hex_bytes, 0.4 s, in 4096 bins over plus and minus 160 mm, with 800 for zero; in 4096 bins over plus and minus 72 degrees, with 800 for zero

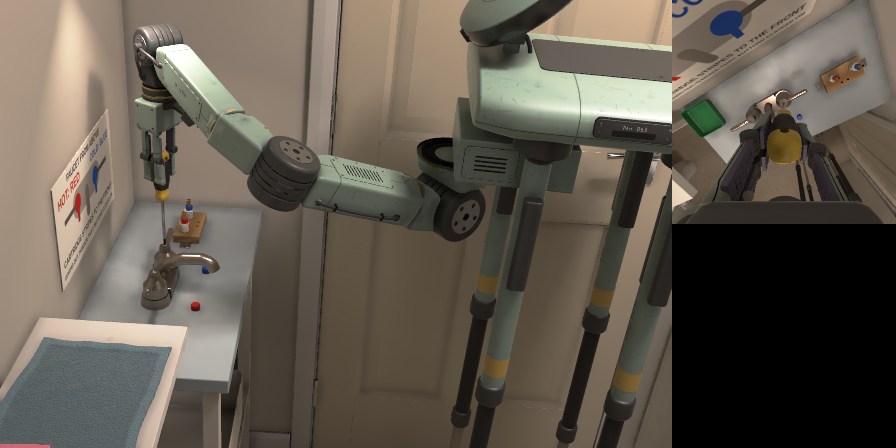R -287 718 1451, -1 100 0, 50 1 87, 31. Camera 954, 3 49 87, 100 -6 0

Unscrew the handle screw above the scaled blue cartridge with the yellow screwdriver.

8017F68017FC800548D26
